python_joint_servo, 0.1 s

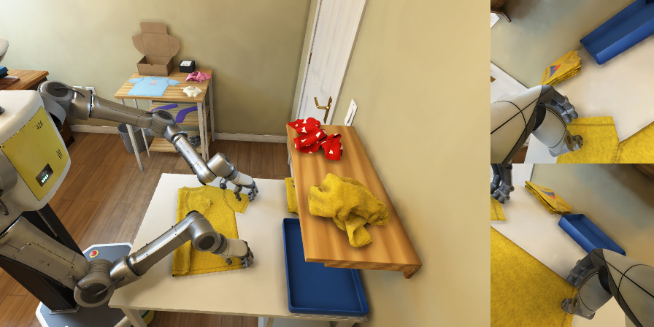R joints 30 14 -18 86 10 -74 22, 728 -200 800, 0 -1 -100, 100 7 0, 31, tips 15 27 134, 25 74 136, 7 74 135, -11 75 132. L joints 59 28 -72 72 30 -60 73, 787 98 800, 0 0 -100, -100 -6 0, 32, tips 15 -27 134, 25 -74 135, 6 -75 135, -11 -75 131. Torso joints 732. Base. Camera 684 -688 1697, 9 75 -65, 100 -9 4
right.servo_j([0.530, 0.241, -0.322, 1.500, 0.166, -1.293, 0.392])
right.gripper.move(0.031)
right.move_thumb(0.015, 0.027, 0.134)
right.move_index(0.025, 0.074, 0.136)
right.move_middle(0.007, 0.074, 0.135)
right.move_ring(-0.011, 0.075, 0.132)
left.servo_j([1.028, 0.484, -1.263, 1.257, 0.531, -1.052, 1.281])
left.gripper.move(0.032)
left.move_thumb(0.015, -0.027, 0.134)
left.move_index(0.025, -0.074, 0.135)
left.move_middle(0.006, -0.075, 0.135)
left.move_ring(-0.011, -0.075, 0.131)
torso.move(0.732)
base.move(0.000, 0.000, 0.000)

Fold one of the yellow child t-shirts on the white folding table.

right.servo_j([0.529, 0.241, -0.323, 1.497, 0.165, -1.289, 0.392])
right.gripper.move(0.032)
right.move_thumb(0.014, 0.027, 0.134)
right.move_index(0.024, 0.074, 0.136)
right.move_middle(0.006, 0.074, 0.135)
left.servo_j([1.027, 0.483, -1.264, 1.256, 0.529, -1.051, 1.282])
left.move_thumb(0.014, -0.026, 0.134)
left.move_index(0.025, -0.075, 0.135)
